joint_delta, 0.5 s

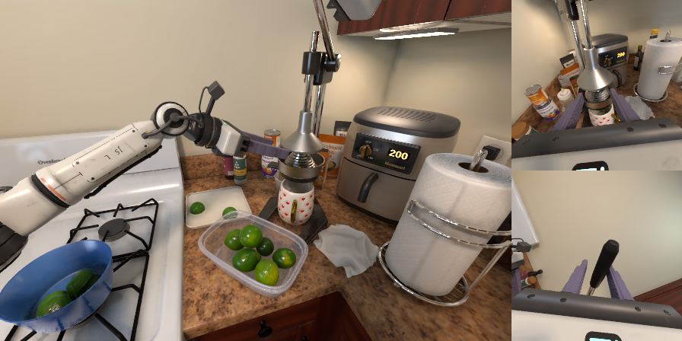R joints 102 34 -52 107 -136 62 -12, 567 -58 1494, 88 46 10, 14 -47 87, 45. L joints 83 24 -65 73 -80 45 -24, 660 -54 1171, 41 -82 -39, -89 -45 0, 64. Torso joints 382. Base. Head 0 29. Camera 161 -1 1378, 88 0 -48, 0 -100 0

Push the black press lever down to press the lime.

R454567441637492480379499 B500500500
